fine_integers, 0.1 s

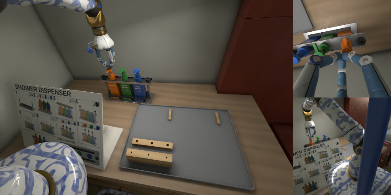R 638 10 218, 0 -1 -100, 68 73 -1, 1, tips 0 -10 145, 7 4 145, -7 4 146. Base. Camera 77 -324 538, 71 21 -68, 20 -98 -9
63813,980,21835,11466,29238,-96,135,0,-982,14521,732,388,14543,-693,386,14558,0,0,0

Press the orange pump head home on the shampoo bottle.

63885,2165,21569,9000,30082,-33,0,0,-873,14530,491,286,14456,-452,233,14471,-5,14,0
